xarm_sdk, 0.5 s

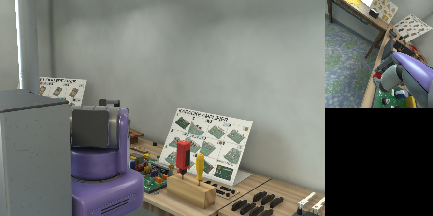R 404 452 92, -12 1 -99, 11 99 0, 13, tips 15 34 121, 23 61 122, 6 63 123, -8 28 65, -17 31 56. Base. Camera -525 -779 646, 72 67 -21, 68 -73 3
arm.set_servo_cartesian([403.8, 452.4, 92.1, -179.8, -6.7, 173.4])
arm.set_gripper_position(118)
arm.move_thumb(15.2, 33.9, 121.4)
arm.move_index(23.2, 61.0, 122.2)
arm.move_middle(6.0, 62.8, 122.9)
arm.move_ring(-8.1, 28.5, 64.7)
arm.move_little(-16.7, 30.6, 56.1)
base.move(0.0, 0.0, 0.0)

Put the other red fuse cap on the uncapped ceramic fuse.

arm.set_servo_cartesian([480.7, 415.8, 80.0, -179.6, -6.2, 199.6])
arm.set_gripper_position(2)
arm.move_thumb(16.0, 48.7, 115.8)
arm.move_index(22.3, 55.6, 121.1)
arm.move_middle(5.9, 53.2, 119.0)
arm.move_ring(-8.3, 28.6, 62.7)
arm.move_little(-16.2, 30.6, 57.0)
base.move(0.0, -0.2, 0.0)
